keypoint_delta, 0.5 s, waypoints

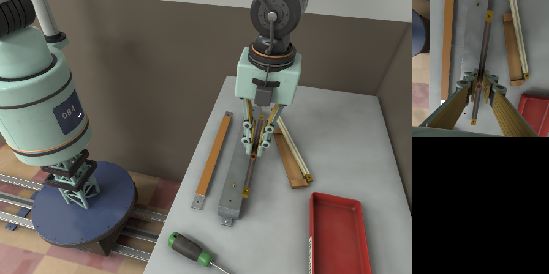R 123 508 512, -1 100 1, 96 1 -27, 13. Camera 600, 0 68 73, 100 1 0

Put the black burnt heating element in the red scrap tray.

R585500329515500494490500501
